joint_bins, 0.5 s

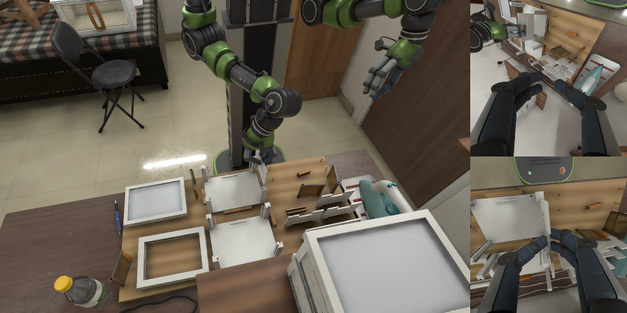R joints -27 -6 100 -29 -106 -69, 386 -105 188, 0 15 -99, 0 99 15, 0, tips 0 -8 144, 12 6 146, -12 6 146. L joints 17 -21 142 0 -108 -92, 355 213 378, 33 -57 -76, -8 78 -62, 17, tips 0 18 145, 12 -16 147, -12 -16 147. Torso joints 831. Base. Camera 830 -273 842, -59 11 -80, 20 98 -1

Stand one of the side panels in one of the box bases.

128 128 122 129 133 131 0 128 128 128 128 128 128 128 128 128 128 128 128 128 128 128 35 128 128 128 128 128 128 128 128 128 128 128 128 128
